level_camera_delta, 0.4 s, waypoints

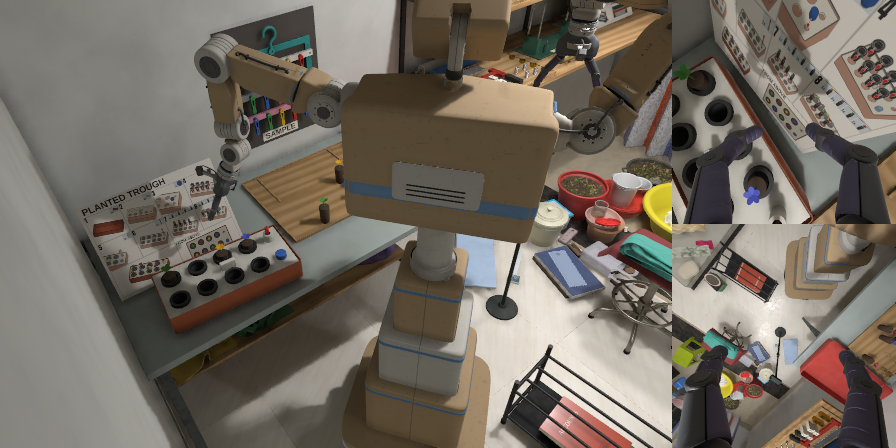R 547 599 1153, 0 100 0, -95 0 31, 126, tips 0 -74 146, 0 74 147. L -429 945 1162, -47 88 0, 1 0 100, 50, tips 0 33 146, 0 -33 146. Base. Camera 1127, -4 66 75, 100 5 0

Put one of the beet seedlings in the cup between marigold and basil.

R500500500500500500500 L597508613501546502501t500500500i500500500 B500500500
